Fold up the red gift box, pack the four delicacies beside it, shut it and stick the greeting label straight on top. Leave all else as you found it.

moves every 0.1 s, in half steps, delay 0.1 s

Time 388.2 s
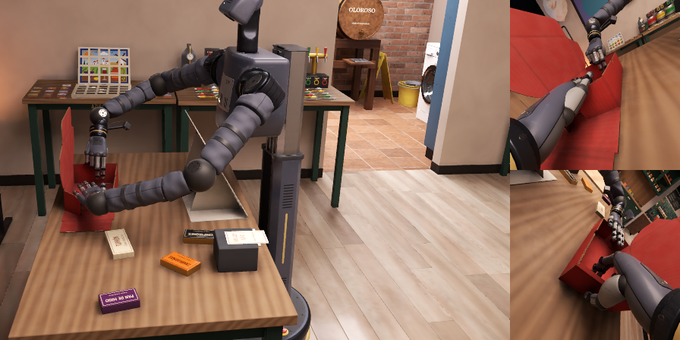C520 R369687727495599488519489403036t515521624i524572625m506572626r490541558l479539560e409621815 L381695669490584553546551428026t550394573i526361603m505346602r483355598l461378587e466642618

R505572504505498484500
R506572506 Lt503503504
Lt502502503
L497526499t502502503i500501500
Rr498504521 Lt500501503i500497496
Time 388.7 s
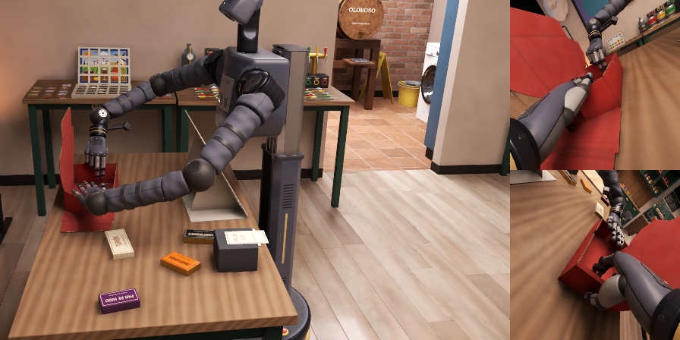C520 R369687727494599487519488403036t515521624i524572625m506572626r491541558l479539560e409621816 L381695669490584553546551428027t551395574i526359600m505346602r483355598l460377585e465642618

R505572509 L496526500l500501501
hold
hold
Lt500502502i500501500
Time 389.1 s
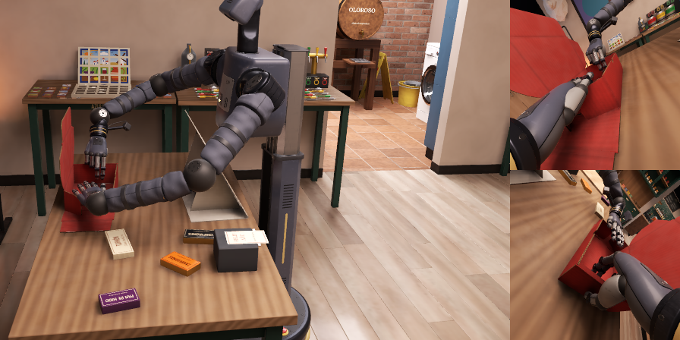C520 R369687727494599487519488403036t515521624i524572625m506572626r490541558l479539560e409621816 L381695669490584553546551428027t551395575i526359600m505346602r483355598l460378586e466642618

R504570507t500505500i500496500m500495500r500501517 Li501497497
R506558506506502481500i500495500m500494500r500500511 Lt501502502
R507544505506506481500t500505500i500495500m500494500r500499509 Lt500501502l500499499
R507530505t500500499i500495500m500494500r500499508 Li500500499
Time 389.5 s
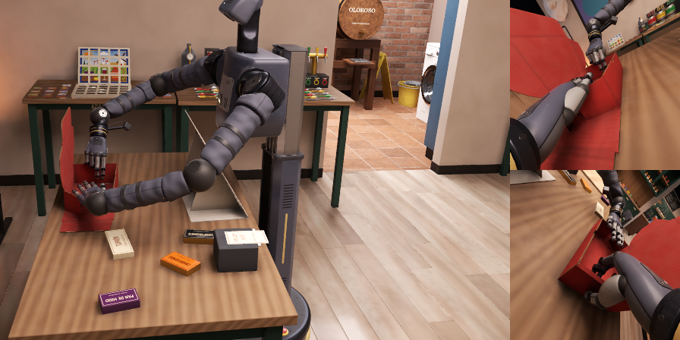C520 R369687727496599488517488402030t515523625i524568625m506567626r490542558l479539560e409621816 L381695669490584553546551428028t551395574i527358599m505346602r483355598l460378586e466642617

R507514505501500486500t501500500i500495500m500494500 Lt497500503i500500499
R507504505i500495500m500494500 Li500500499
R505498504i500495500m500494500 Lt497502504i500497496
R502500504499500494500i500495500m500494500
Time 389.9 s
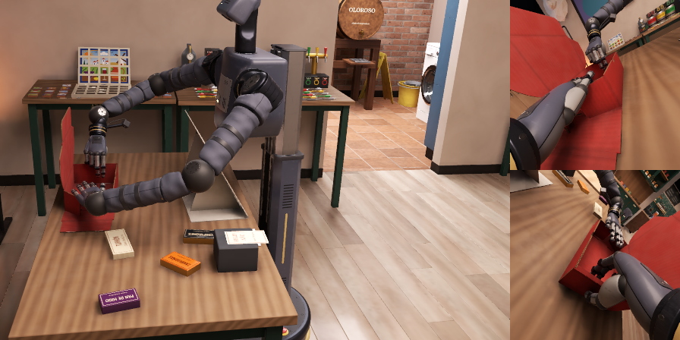C520 R370685728501599488516489402024t515522625i524562626m506560626r490540563l479539560e409620817 L380696669490584553546551428027t553395573i527360602m505346602r483355598l460377585e466642617

R500502504i500494500m500494500
Ri500494500m500494500 Lt500502504
Ri500494500m500498499 Lt499502504l500501501
Ri500494500 L504524500
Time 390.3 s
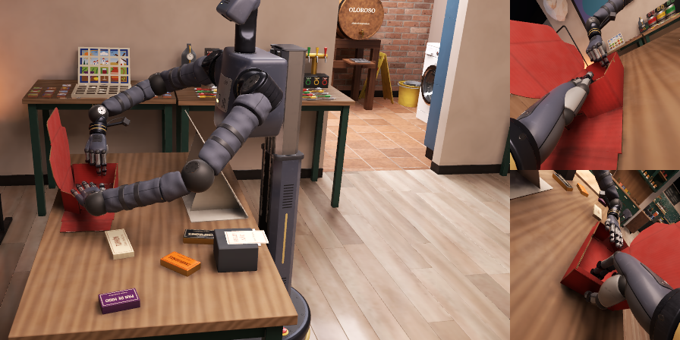C520 R370684728502599488515488402018t515522625i524556626m506555627r490540565l479539560e409620817 L380695669490584553546551428027t553395574i526360601m505346602r483355598l460377585e466642617

R498508501t500509498i499497498m500495497 Lt497501503
R498514501t501518496i498494497m500491496r500500498l500500498 Lt496501503
R498522501t502526492i497490494m499488494r500500497l501500497
Rt502525492i497490495m499488494r500500497 Lt497501503
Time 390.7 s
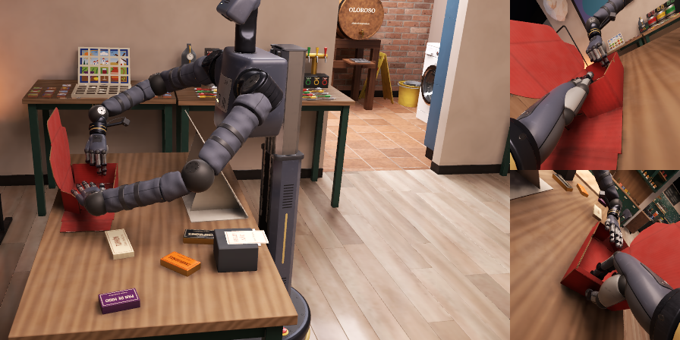C520 R370685728502599488516487402009t515528624i523552625m506551624r490541563l479539559e409620817 L380695669490584553546551428027t551395574i526360601m505346602r483355598l460378586e466642617

R498518501t502525492i498492497r500501498l501501497
Rr500501498
Rt502523492r500501498l500500498
Rm497490495r500501497l500500498
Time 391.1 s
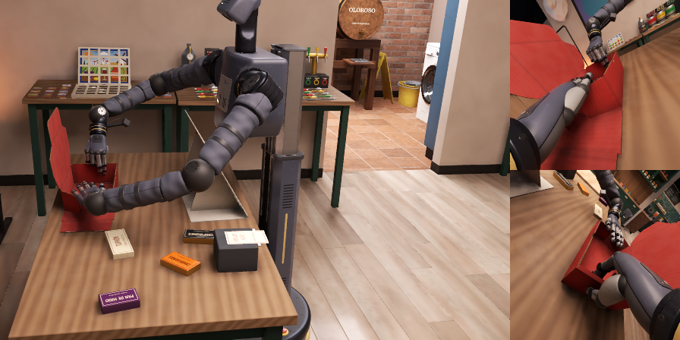C520 R370685729502599488516488402004t515531623i523550624m508550624r490542560l479540555e409620817 L380695669490584553546551428027t550394574i526360601m505346602r483355598l460378586e466642617

R499518498l500500498
R497522499502500499500
R497526499r499500498l500501498
R496530500
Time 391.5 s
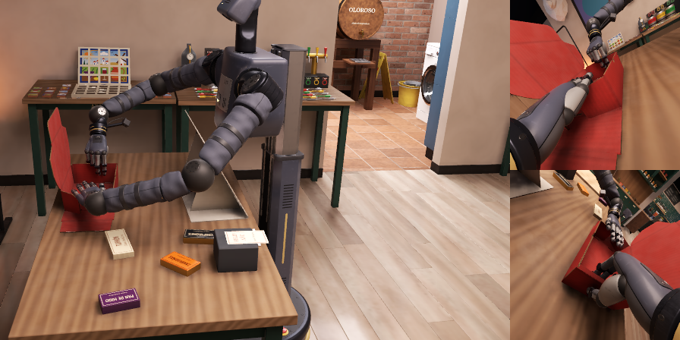C520 R370685729502599488515488402004t515532623i523550624m503550624r490543558l479540553e409621817 L380695669490584553546551428027t549394574i526360601m505346602r483355598l460378586e466642617

R496534500504498498500 Lt499501503
R496536502
R495540503504500498500i498492496l500501499 Lt499501503
R496542505504502498500 Lt499502503
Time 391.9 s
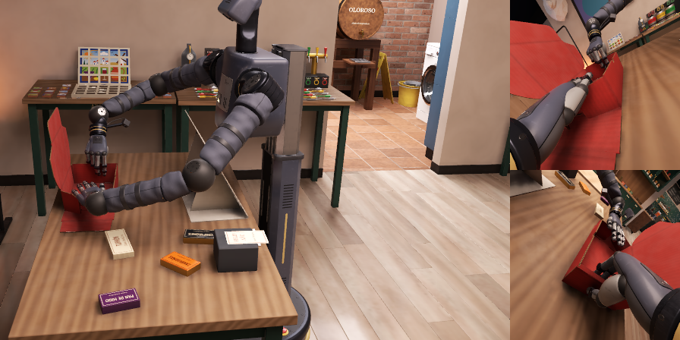C520 R370686729501599489517489402004t515531623i523550624m503550624r489544556l478541552e409621816 L381695669490584553546551428026t550394574i526360601m505346602r483355598l460378586e466642617

R496544505 Lt500502503
Lt501502503
R497544506 Lt503503503
R497544506503500494500
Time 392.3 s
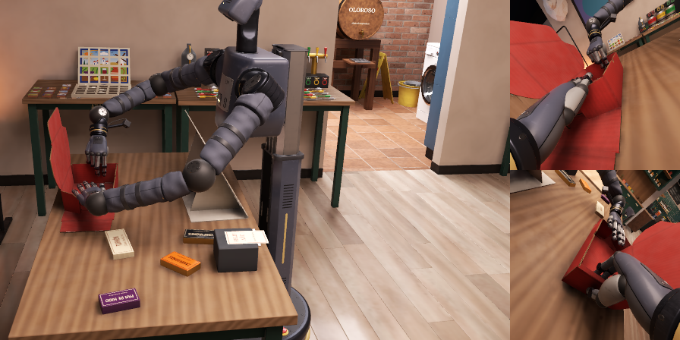C520 R370686729499600490516490402004t516531623i522549624m503549624r489544555l478542551e409621816 L381695669490584553546551428027t550394574i526359601m505346602r483355598l460378586e466642617

Lt502503503
hold
Lt501502503l500499499
hold
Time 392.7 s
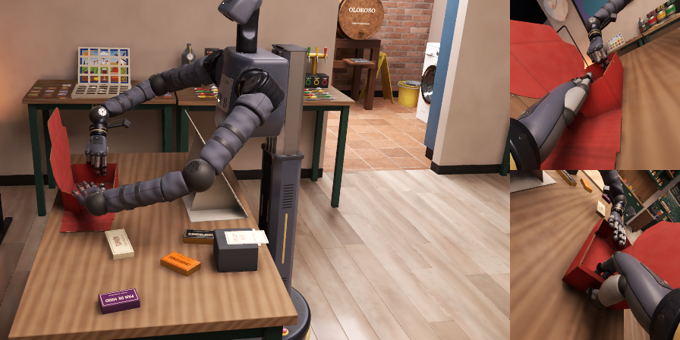C520 R370686729499600491517491402004t516531623i522549624m503549624r489543555l478542551e409621816 L381695669490584553546551428027t550395574i526359601m505346602r483355598l460377585e465642618

Lt500501503i500501500
Li500497496
R497544506 L498524505t500502503
L497524511
R496546505 L496524514t500502503
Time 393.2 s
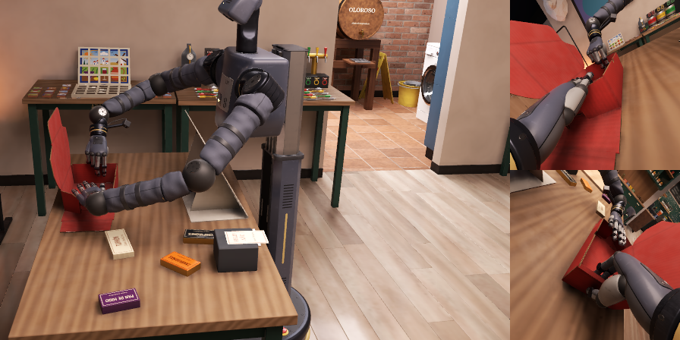C520 R370686729499600491517491402004t516531623i522549624m503549624r489543555l478542551e409621816 L381695670490584553546551428027t550394574i526360601m505346602r483355598l460377585e465642618

L498526513t502502503
R497548506 L498526513
R497550506 L498526513i500501500l500501501
R497552506 L498526513t502502502i501497496
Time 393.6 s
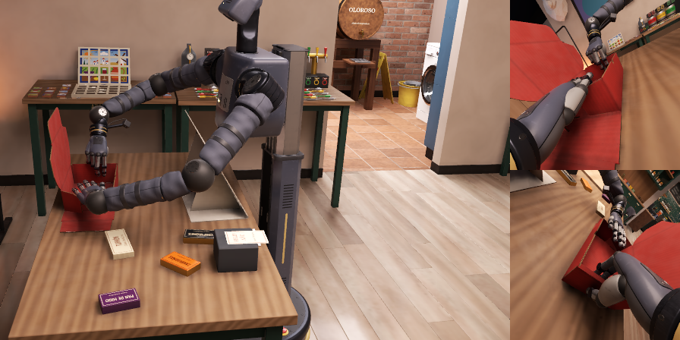C520 R370686729499600491517491402004t516530623i522549624m503549624r489543554l478542551e409621816 L380695672490584553546551428027t551394575i526359601m505346602r483355598l460377585e465642619

R498554508503502494500 L497526511t502503502
R496556509 L496528509t503503502
Lt502502502
R496558509e499514489 Lt501501502
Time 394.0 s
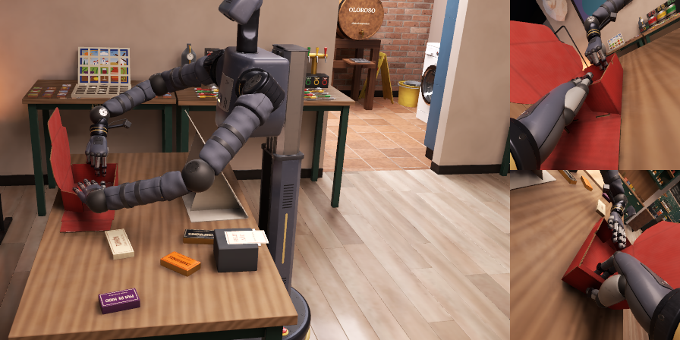C520 R370686728498600492517492402004t516530623i522549623m503549624r489543554l478542551e409621816 L380695674490584553546551428027t550395574i527359600m505346602r483355598l460378586e465643619

L497528504i500501500
R497558511 Lt500501503i500497496
R497558511503502489500 Ll500499499
Lt501503503
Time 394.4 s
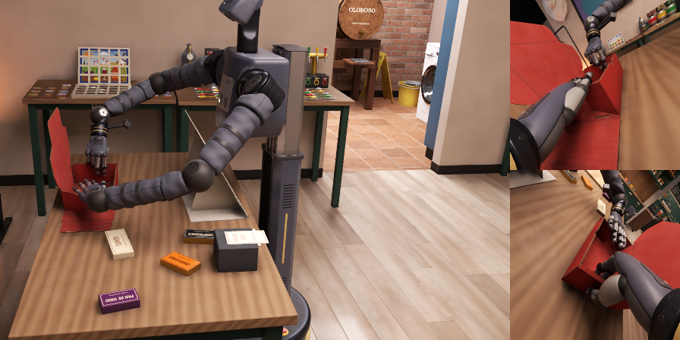C520 R370686728497600492517492402004t516530623i522549623m503548624r489543554l478542551e408620816 L380695674490584553546552428026t551394574i526360602m505346602r483355598l460378586e465643619

Lt499502503
Lt500503503i500501500
Lt504504504i500497496
hold
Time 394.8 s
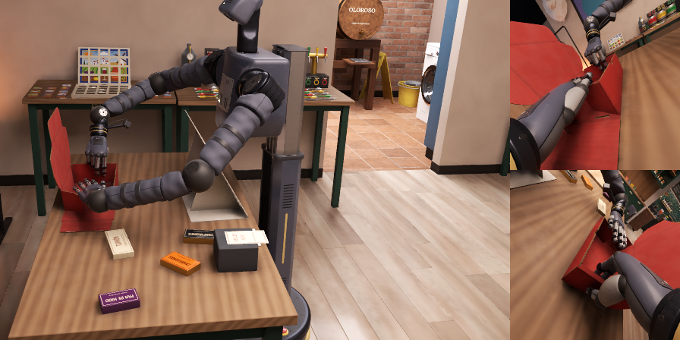C520 R370687728498600493517493402004t516530623i522549623m503548623r489543554l478542551e408620816 L380695674490584553546552428026t549394574i526361602m505346602r483355598l460377585e465643619

Lt503503503
Lt502502503
L499530503497502495500t501502503i500501500l500501501
R497558511501500490500 L502530504500502491500t501502503i501498497
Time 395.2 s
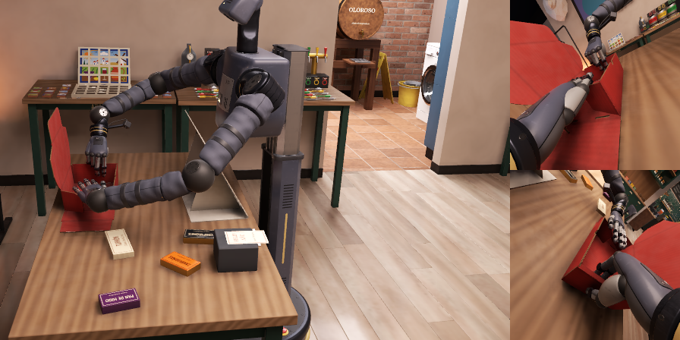C520 R370687728497600493517493402004t516530623i522549623m503548623r489543554l478542551e408620816 L380695675491584553547551428027t551395574i526360601m505346602r483355598l460377585e465643619

L502530504501502490500i501497496
L503532505501502488500t500501502
R496560509 L503534505500502487500
L503534505501502486500e490500507
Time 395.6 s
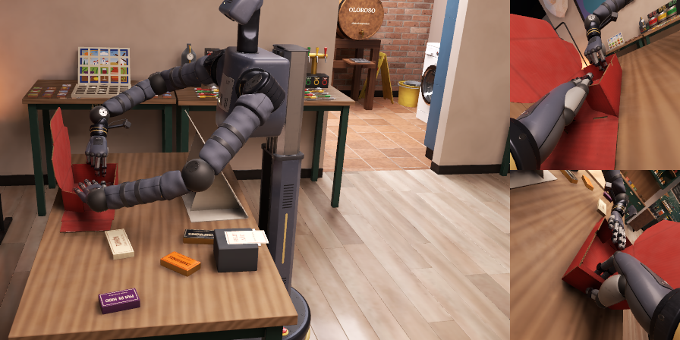C520 R370687728497600492517493402004t516530623i522549623m503548623r489543553l478542551e408620815 L381695675495584553549549428027t549395575i527360601m505346602r483355598l460378586e464642619

R497562511 L501536506502502483500t501501501
L500536504502502483500
Lt502501501l500499499
hold
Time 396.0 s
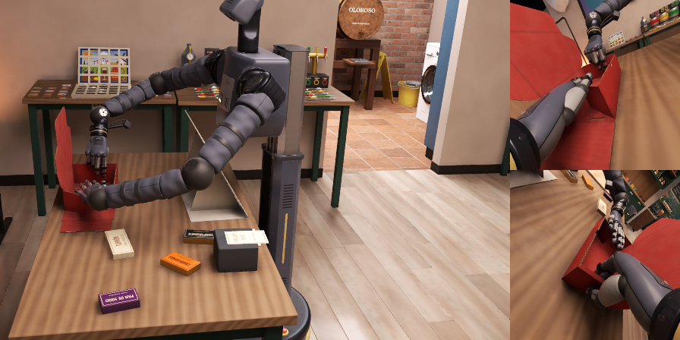C520 R370687728497600493517493402004t516530623i522549623m503548623r489543553l478542551e408620815 L382696675497584554552547429027t549394574i527360601m505346602r483355598l460377585e464641618

hold
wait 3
Rt501520494i499494498m502493497
Rt501519494i499495498 Lt502502502l500500501
Rt501518495m502494497
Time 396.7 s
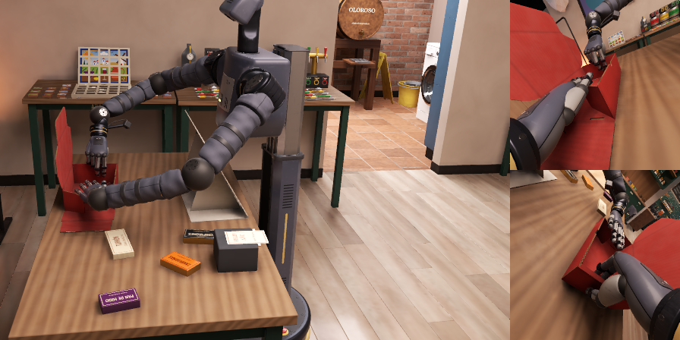C520 R370687728497600493517493402004t516530623i522549624m504548624r489543553l478542551e408620815 L382696676497584554552547429027t550394574i527360601m505346602r483355598l460377585e464641618

Rt501517495i499496498
R497562511 Ll500501501
Rt500517495 Ll500502502
Rm500495497
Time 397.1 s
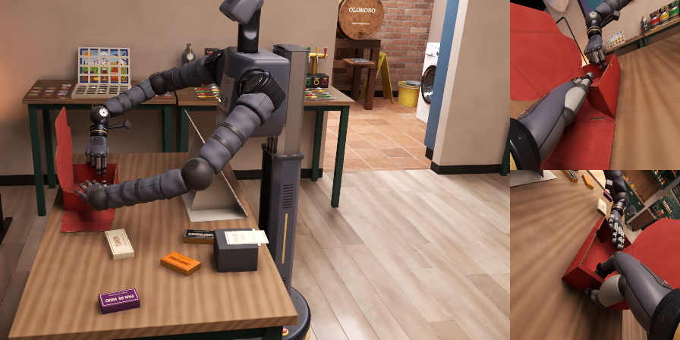C520 R370687728496600492517493402005t517529624i522548623m506548623r489543553l478542551e408620815 L382696676497584553552547429027t551395574i527359601m505346602r483355598l460379587e464641618

Ll500500499
Rm500495498 Lt501501501
Rt500516496i500497499m499496498 Ll500498498
Rt500514496i500498499 Li500501500l500499499
R498564513t500513497 Li500497496
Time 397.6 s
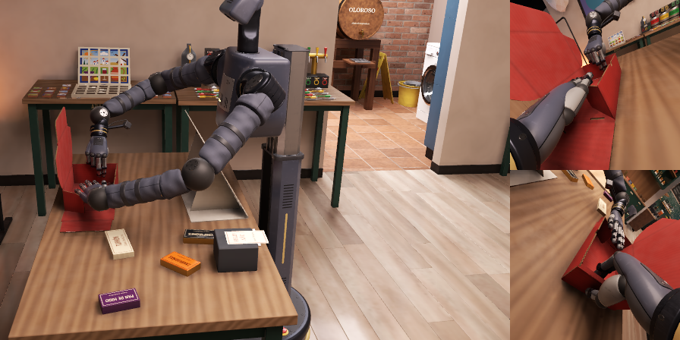C520 R370687728496600493517493402005t517529624i523548623m505548623r489543553l478542551e408620815 L382696676497584553552547429026t550394574i527360601m505346602r483355598l460377585e464641618

Ri499499500m500497499 Ll501500500
R498566513t500513497
Rt500512497
R499564514501502486500m500498499 Lt501502502
Rr500501504 Li500501500
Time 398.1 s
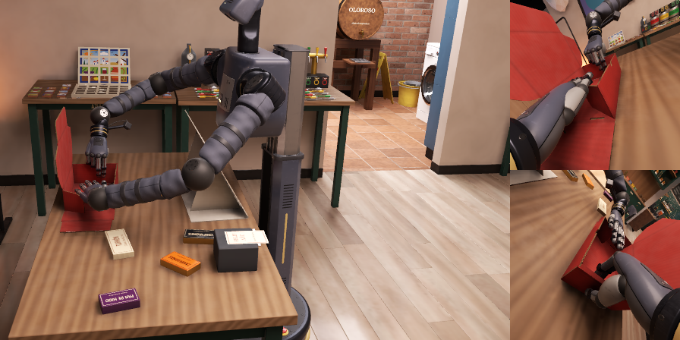C520 R370687728496600493517493402006t517527624i522548624m506548624r490543552l478542551e408620815 L382696675497584553552547429027t550394574i526359601m505346602r483355598l461377585e464641618

Li500497496
Lt502501502
Lt501501502l499500500
hold
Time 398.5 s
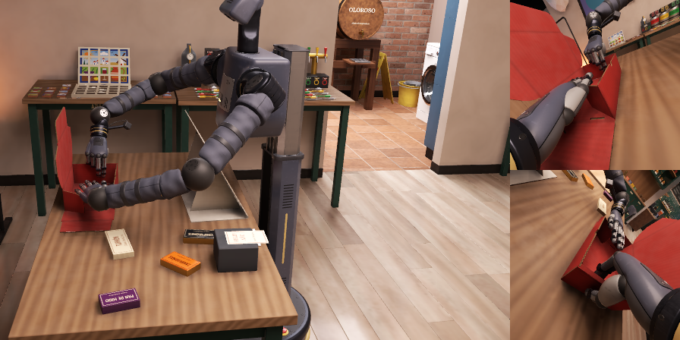C520 R370687728496600493517493402006t517527624i522548624m506548623r490543552l478542551e408620815 L383696675497584554552547429027t550394574i526359601m505346602r483355598l460377585e464641618

Lt500501502
R499562514t499511498i501500500 Lt502502502i500501500
R499550512t499510498i501501500m500499500 Lt503502502i501497496
R499536510502502487500t499509498 Lt501502502
R499522507t499508498i500501500r500500504 Lt500501502
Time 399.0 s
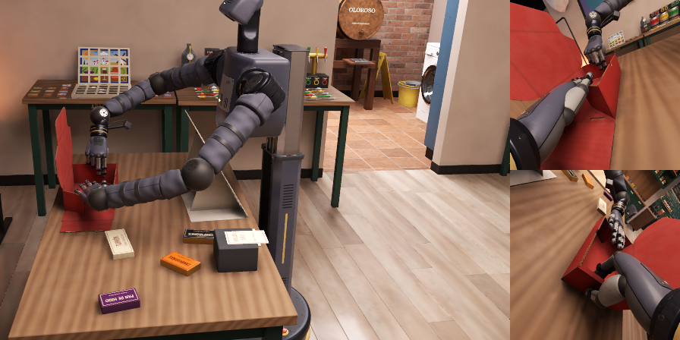C520 R370687728497600494517494402006t516528624i523550624m506549624r490543553l478542551e408620815 L382696675497584553552547429027t552395574i526360601m505346602r483355598l460377585e464641618

R499510503498502488500m500499499l501500501 Lt501502502l501500500
R498502501494502489500t500506499r500500504
R497496499489500492500t501505499l501499501 Li500501500
R497496499483500493500t501506499i500498500m500496499r500499503 Li500497496
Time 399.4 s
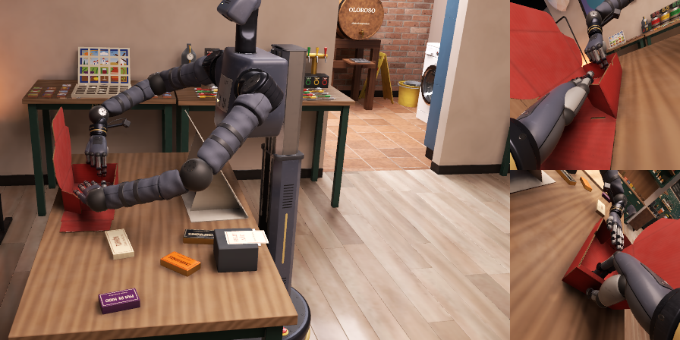C520 R370686729501599490516490402007t515529624i523551624m506550625r490543556l478542552e409620817 L381696676500584555553547429028t556396572i527360601m505346602r483355598l460377585e463641619

R496496502478500494500 Lt498502505i500497496
R497498499484500495500l501500501 L506528499t498502505
L506528499
Rt501506499r500500501 Lt496502506
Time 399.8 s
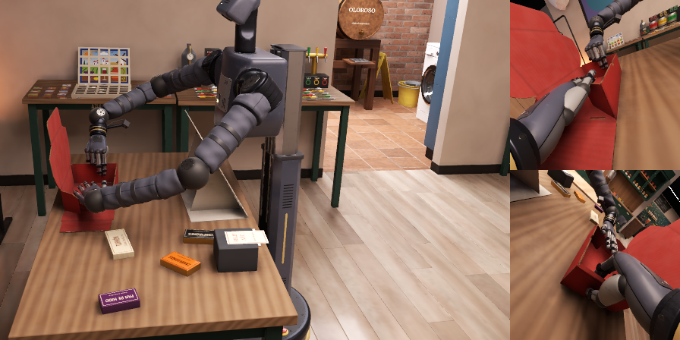C520 R370685729504598479516479404007t515528624i523550625m506549625r490542558l479541553e411622818 L381697676502583555553546429029t559396572i526360601m505346602r483355598l460377585e462641619

Lt494501506
hold
L506528499497500499500t494501506
hold
